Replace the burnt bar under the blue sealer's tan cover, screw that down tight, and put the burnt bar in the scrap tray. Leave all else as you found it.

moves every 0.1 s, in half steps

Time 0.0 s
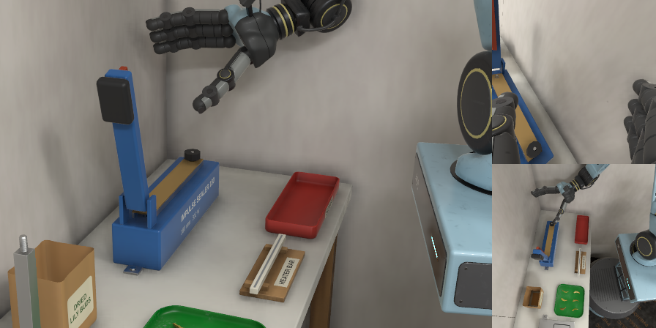C522 R474591580413537468454456577152t500408676i530590678m500590678r470590678e578469556

hold
R500498500t500503500i500497500m500497500r500497500
R500496500t500507500i500493500m500493500r500493500
Rt500510500i500490500m500490500r500490500
Rt500510499i500490499m500490499r500490499
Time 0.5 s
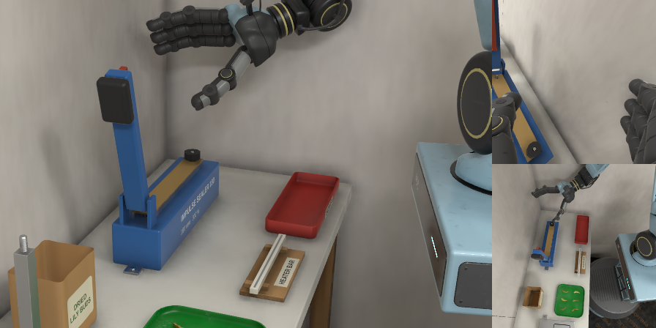C522 R474591580413537468454456577145t500414677i530583679m500583679r470583679e578469556

Rt500509499i500490499m500490499r500490499
Rt500508500i500490500m500490500r500490500
Rt500507500i500489500m500489500r500489500
R498500499t500507500i500489500m500489500r500489500
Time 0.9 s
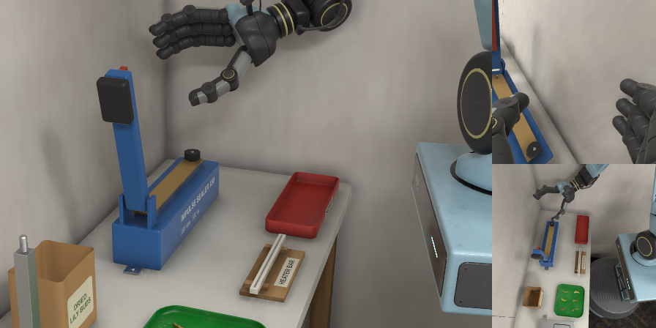C522 R474591580413537468454456577122t500424676i530570678m500570678r470570678e578469556

R496500501t500507500i500488500m500488500r500488500 B498500500
R489500501t500507499i500489500m500489500r500489500 B495500500
R487498501t500508499i500489500m500489500r500489500 B493500500
R483498502t500509499i500489500m500489500r500489500 B491500500
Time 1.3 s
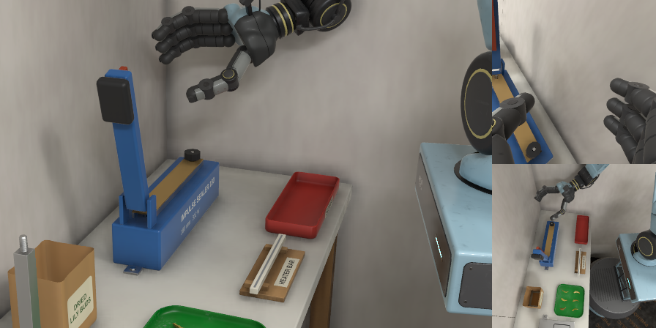C522 R474591580413537468454456577101t500432676i530556678m500556678r470556678e579469556

R477500500t500510500i500488500m500488500r500488500 B489500500
R475500501t500510500i500488500m500488500r500488500 B487500500
R472500503t500511500i500488500m500488500r500488500 B486500500
R470500502t500510500i500488500m500488500r500488500 B485500500
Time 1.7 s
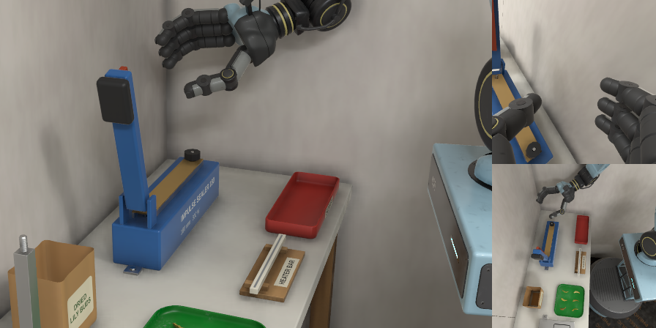C522 R474591580413537468454456577076t500443676i530543678m500543678r470543678e582470557

R468500502t500510500i500488500m500488500r500488500 B484500500
R468500502t500511500i500495500m500495500r500495500 B484500500
R468500504t500512500i500495500m500495500r500495500 B484500500
R468500504t500512500 B484500500
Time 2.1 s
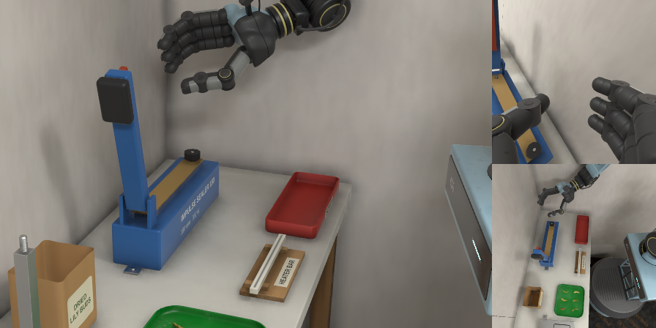C522 R474591580413537468454457577055t500455676i530533678m500533678r470533678e585472558

R468498502t500512500 B484500500
R470500502t500504499i500497499m500497499r500497499 B485500500
R474500503t500516496i500490498m500490498r500490498 B486500500
R479500502t500502500i500500501m500500501r500500501 B488500500
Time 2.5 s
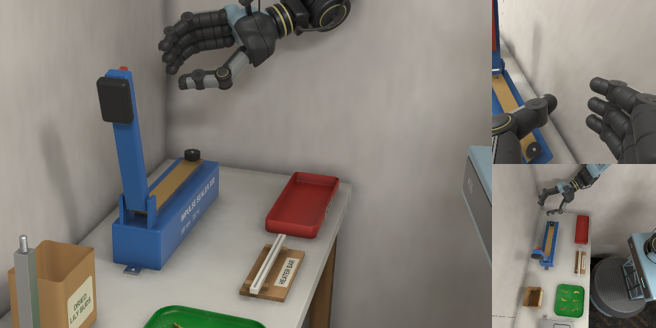C522 R474591580413537468454457577039t500465675i530528677m500528677r470528677e589473559

R481498501t500502500i500500501m500500501r500500501 B490500500
R484500500t500497502i500505501m500505501r500505501 B492500500
R487500501 B494500500
R494500500
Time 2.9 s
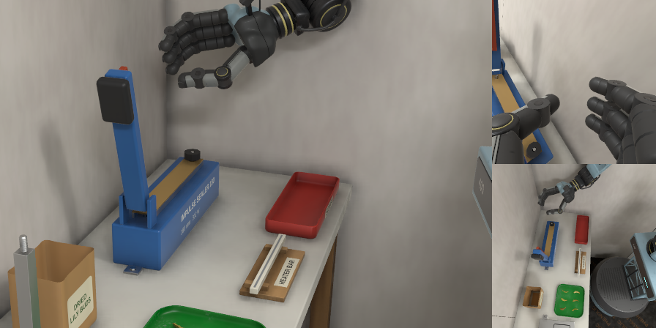C522 R474591580413536468454456577039t500467676i530530678m500530678r470530678e591474559

hold
hold
hold
R501498498497504489500
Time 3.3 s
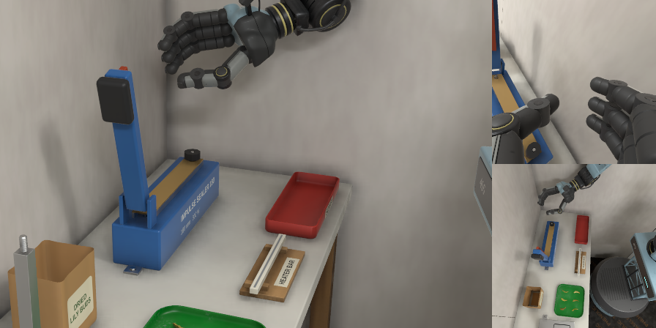C522 R474591580412536468454456577040t500467676i530531678m500531678r470531678e591474560

R501498498494510476500
R501496496493518465500
R501496498493524459500
R500496500491530458500
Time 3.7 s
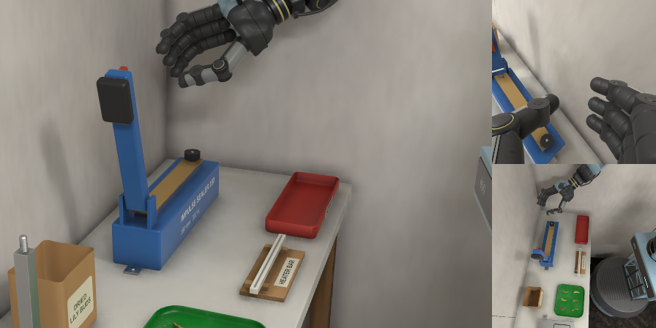C522 R474591580419554475455471585040t500467676i530531678m500531678r470531678e590468548

R499498498490534462500
R501498496490536466500
R501498496489536472500
R501500498490538477500
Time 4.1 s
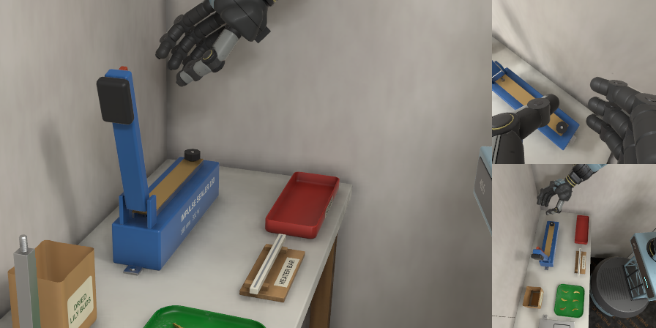C522 R475591580430570489473488595040t500467676i530531678m500531678r470531678e589463535

R501502498489540478500
R501502498486542482500
R501502496485542486500
R502504499482544489500
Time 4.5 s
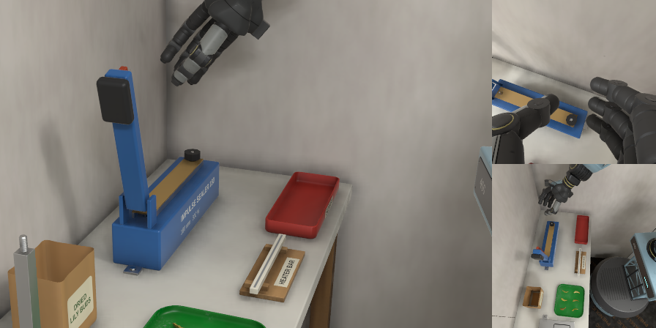C522 R475592580438578501501500600040t500467676i530531678m500531678r470531678e587461527

R501506498480548490500
R501506496477550492500
R501506496475550493500
R502508499473550493500
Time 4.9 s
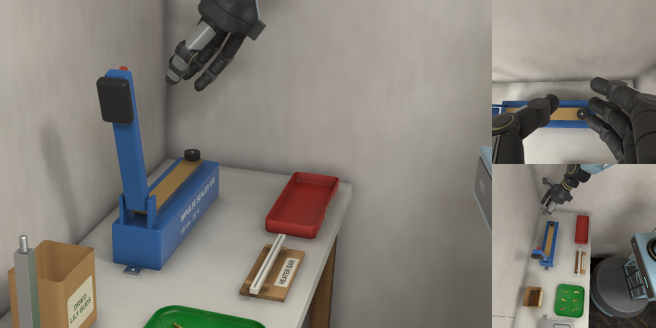C522 R475593579444582508535515592040t500467676i530531678m500531678r470531678e584460521

R502510501472552495500
R502510501471552494500
R502510501469550492500
R502510501470548490500
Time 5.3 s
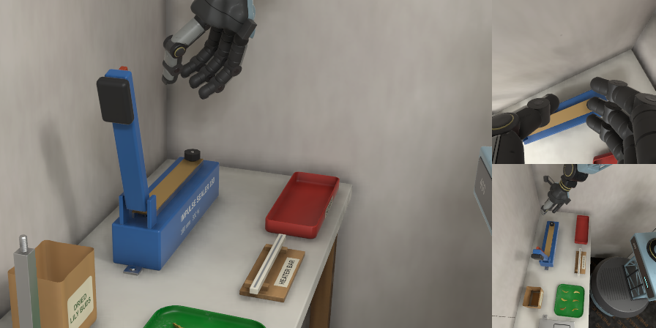C522 R476595579451587509566531568040t500467676i530531678m500531678r470531678e578461517

R500514500472548488500
R500512500473548486500
R500514500472550482500
R499518502473552478500
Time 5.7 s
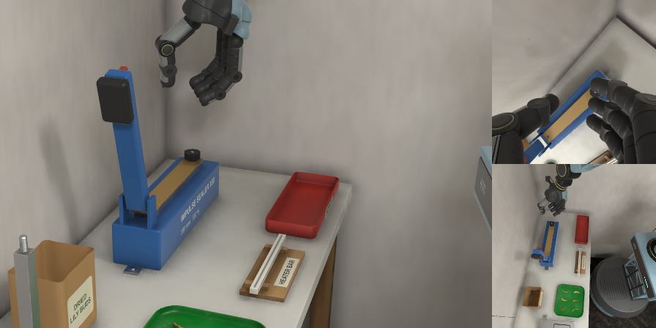C522 R477598579462592505588534534040t500467676i530531678m500531678r470531678e570463514

R498522501478552475500
R498526499481552472500
R498532499484552467500
R498544501491550464500
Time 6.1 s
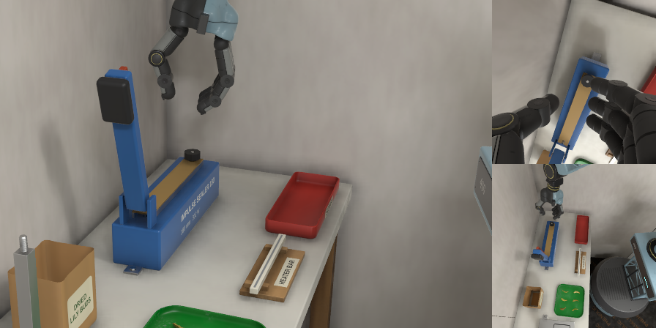C522 R477603579482598501598518494040t500467676i530531678m500531678r470531678e555469510

R496554501494542467500
R498556499496526478500e432546498
R500546500497512489500e461530508
R502526501
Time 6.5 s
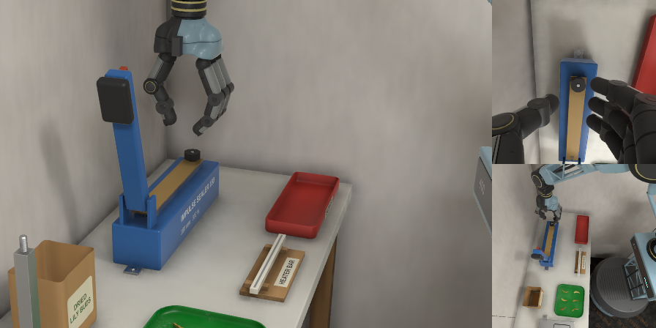C522 R477614579499600500596500473040t500467676i530531678m500531678r470531678e541479509

hold
R501502498
hold
hold
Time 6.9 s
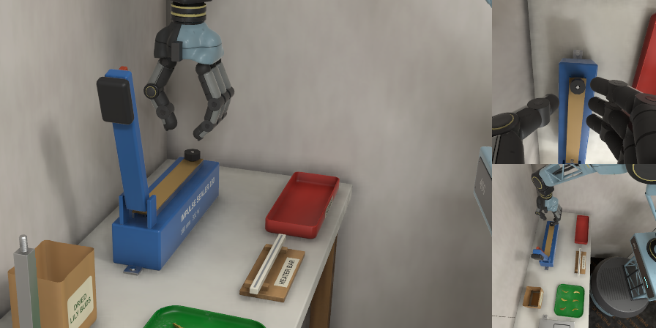C522 R477615579500600500596500473040t500467676i530531678m500531678r470531678e540479509

R500500500500508500500
R502500501501518498500
R501504502501530498500
R503506503502538501500
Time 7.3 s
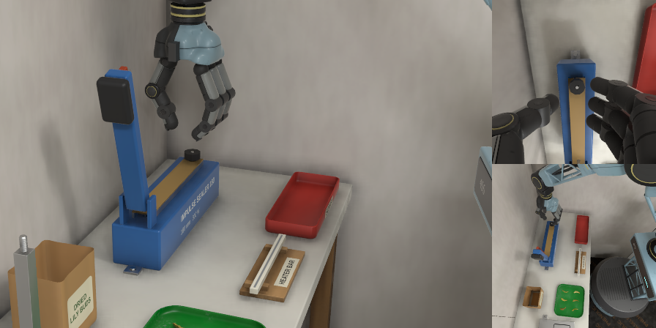C522 R477615579500600500592499462040t500467676i530531678m500531678r470531678e539480508

R503506503502542501500
R504506501500544500500
R503510503500544500500e474518474
R503512503500544500500e462528457
